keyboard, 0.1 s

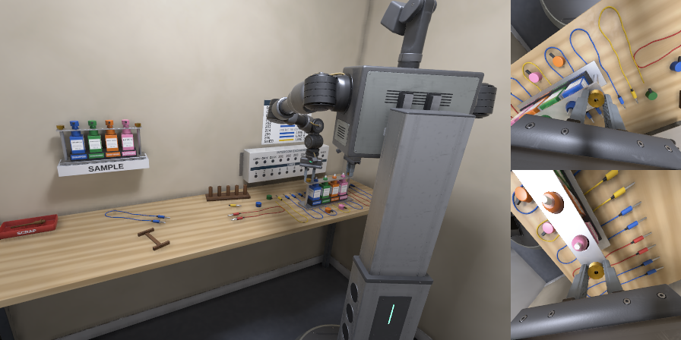R 578 516 1510, 0 100 0, -18 0 98, 27. L 315 515 1374, 0 100 0, -97 0 26, 27. Base. Camera 1477, 2 33 94, 100 -5 0

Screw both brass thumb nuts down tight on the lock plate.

R> e12 x26 L> e12 x27
